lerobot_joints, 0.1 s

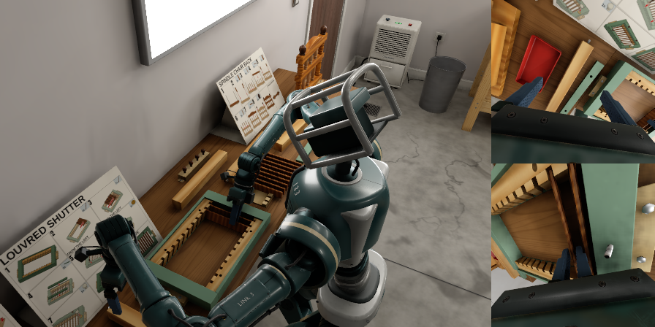R joints 91 42 -112 121 -94 42 -102, 356 -41 32, 0 50 -87, -1 -87 -50, 13. L joints 112 77 -101 103 -83 99 -139, 410 413 186, 1 0 -100, 26 -97 0, 110. Torso joints 379. Base. Camera -104 829 1075, 34 -70 -63, -89 -46 3
{"right_j1.pos": 91.0, "right_j2.pos": 41.8, "right_j3.pos": -112.0, "right_j4.pos": 121.4, "right_j5.pos": -94.1, "right_j6.pos": 42.0, "right_j7.pos": -102.1, "right_grip.pos": 12, "left_j1.pos": 111.8, "left_j2.pos": 76.9, "left_j3.pos": -100.7, "left_j4.pos": 103.0, "left_j5.pos": -82.9, "left_j6.pos": 98.8, "left_j7.pos": -138.7, "left_grip.pos": 100, "t1.pos": 378.7, "forward.pos": 0.0, "left.pos": 0.0, "turn_left.pos": 0.0}

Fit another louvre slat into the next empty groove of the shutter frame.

{"right_j1.pos": 91.2, "right_j2.pos": 41.9, "right_j3.pos": -111.9, "right_j4.pos": 121.5, "right_j5.pos": -94.0, "right_j6.pos": 42.1, "right_j7.pos": -102.2, "right_grip.pos": 19, "left_j1.pos": 111.8, "left_j2.pos": 76.9, "left_j3.pos": -100.7, "left_j4.pos": 103.0, "left_j5.pos": -82.9, "left_j6.pos": 98.8, "left_j7.pos": -138.7, "left_grip.pos": 100, "t1.pos": 378.7, "forward.pos": -0.2, "left.pos": 0.0, "turn_left.pos": 0.0}
